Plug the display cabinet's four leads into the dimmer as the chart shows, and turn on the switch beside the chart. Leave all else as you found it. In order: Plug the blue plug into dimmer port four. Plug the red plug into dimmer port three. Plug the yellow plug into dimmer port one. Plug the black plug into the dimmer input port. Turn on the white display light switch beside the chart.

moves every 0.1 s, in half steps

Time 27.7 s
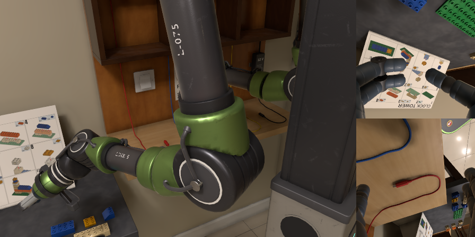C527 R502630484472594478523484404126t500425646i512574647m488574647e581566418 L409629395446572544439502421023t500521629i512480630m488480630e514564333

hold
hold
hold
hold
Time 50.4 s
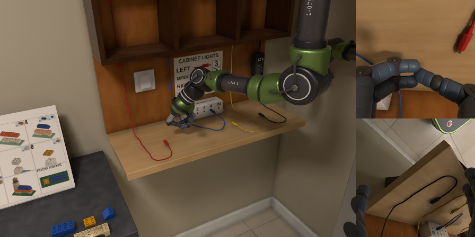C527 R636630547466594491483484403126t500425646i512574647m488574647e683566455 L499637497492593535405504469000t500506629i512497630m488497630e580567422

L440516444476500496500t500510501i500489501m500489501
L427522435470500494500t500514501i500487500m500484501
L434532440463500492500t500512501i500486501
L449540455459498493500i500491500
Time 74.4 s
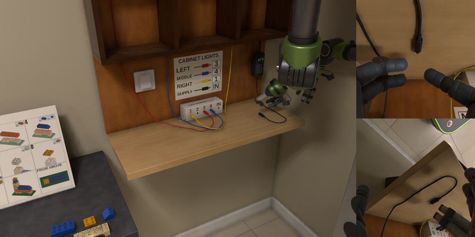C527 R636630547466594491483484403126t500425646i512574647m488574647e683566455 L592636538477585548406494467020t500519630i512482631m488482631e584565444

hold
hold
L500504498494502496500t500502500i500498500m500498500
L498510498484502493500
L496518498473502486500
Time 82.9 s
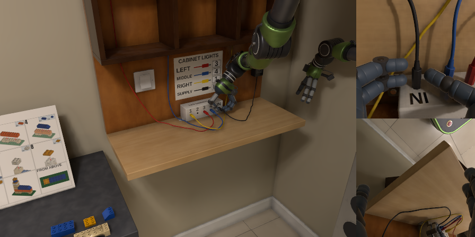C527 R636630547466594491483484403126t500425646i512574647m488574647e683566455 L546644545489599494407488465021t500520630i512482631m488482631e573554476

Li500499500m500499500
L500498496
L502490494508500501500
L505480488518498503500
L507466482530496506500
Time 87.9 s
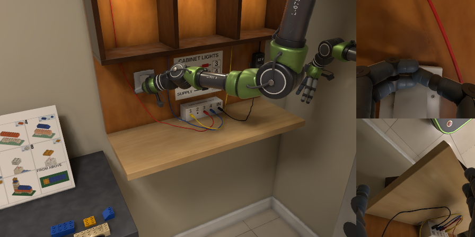C527 R636630547466594491483484403126t500425646i512574647m488574647e683566455 L466608525463547580409500458000t500504628i512495630m488496629e568567433

Lt500490493i500507496m500508496
Lt500496498i500503499m500503499
Lt500501501i500500501m500500501
Lt500502501i500499501m500499501
Lm500499501
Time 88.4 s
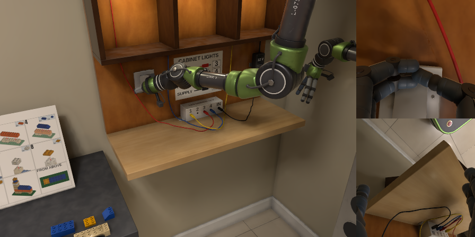C527 R636630547466594491483484403126t500425646i512574647m488574647e683566455 L465608525463547580409500458000t500505629i512495630m488496629e568567433

hold
hold
L511498479
L521500456t500505502i500496502m500494503
L533504430494500496500t500519507i500482506m500481507
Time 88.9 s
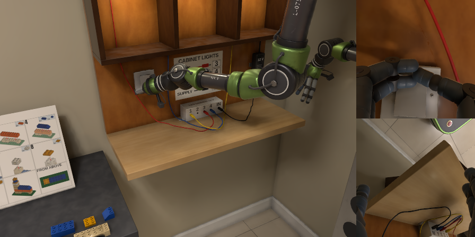C527 R636630547466594491483484403126t500425646i512574647m488574647e683566455 L467609522463547580409500458000t500507629i512494631m488494631e569567432

L540508411488500495500t500528509i500472508m500473508
L547514399481502491500t500530507i500473507m500472507
L553522388475502490500t500520503i500480503m500480503
L556526384473500488500
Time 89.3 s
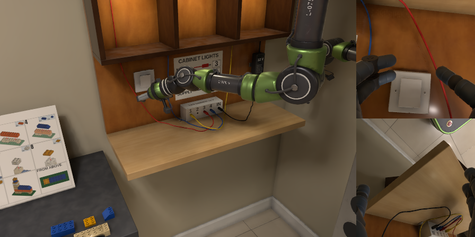C527 R636630547466594491483484403126t500425646i512574647m488574647e683566455 L474611507466557575409500458055t500537638i512465639m488465639e578567425

L556526384471500486500
L549522398475500488500
L539518417479500489500
L526512446
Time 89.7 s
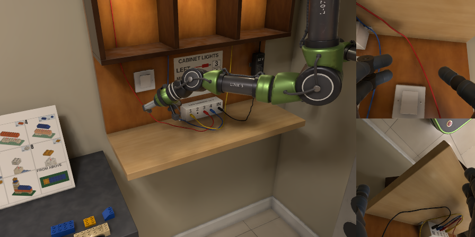C527 R636630547466594491483484403126t500425646i512574647m488574647e683566455 L481615491469568567409500458060t500539637i512462639m488462639e588566420

L514506469492500497500
hold
hold
hold
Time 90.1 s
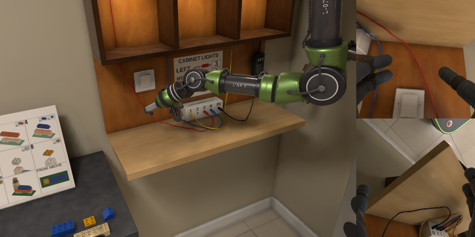C527 R636630547466594491483484403126t500425646i512574647m488574647e683566455 L482616489470570565409500458060t500539637i512462639m488462639e590566419

hold
hold
hold
hold
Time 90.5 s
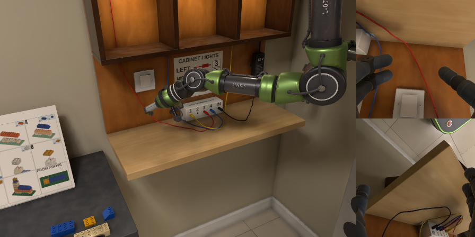C527 R636630547466594491483484403126t500425646i512574647m488574647e683566455 L482616489470570565409500458060t500539637i512462639m488462639e590566419

hold
hold
hold
hold
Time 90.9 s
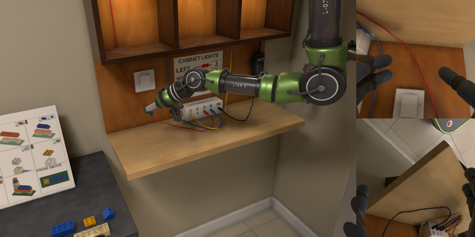C527 R636630547466594491483484403126t500425646i512574647m488574647e683566455 L482616489470570565409500458060t500539637i512462639m488462639e590566419

done
